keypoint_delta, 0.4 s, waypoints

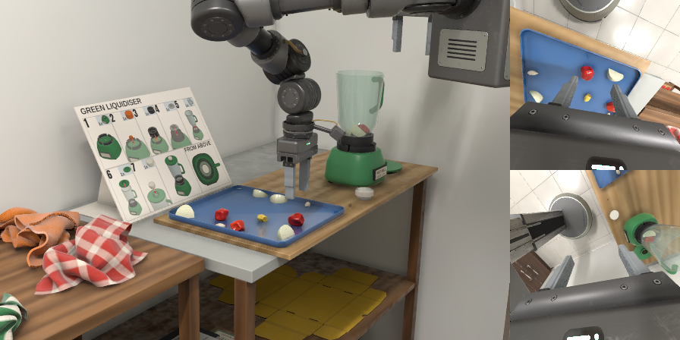R 370 129 1558, 0 100 0, -64 0 76, 82. L 97 426 1395, 0 100 0, -48 0 -88, 61. Camera 534, 0 26 96, 100 -1 0

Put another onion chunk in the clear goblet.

R500500500 L479536455486501510513500492
